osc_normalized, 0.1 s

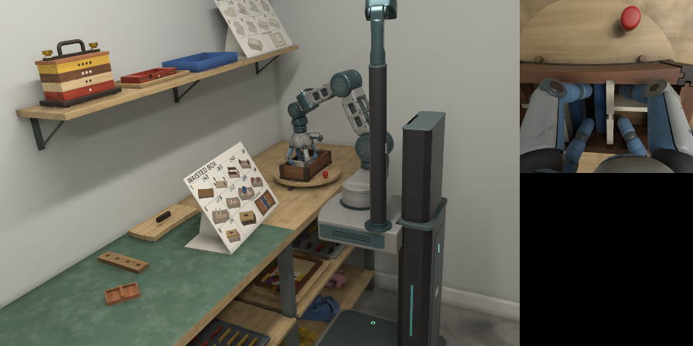R 438 -274 75, 1 -7 -100, 71 70 -4, 64, tips 0 -42 157, 40 0 157, 0 40 157, -42 0 157. Base. Camera -527 1540 817, 52 -78 -35, -85 -52 -9

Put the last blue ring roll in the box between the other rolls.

[-0.001, 0.001, 0.012, 0.000, 0.000, 0.000, 0.33, 0.000, 0.009, 0.000, -0.011, 0.000, -0.003, 0.000, -0.013, 0.000, 0.013, 0.000, -0.004, 0.000, 0.000, 0.000]
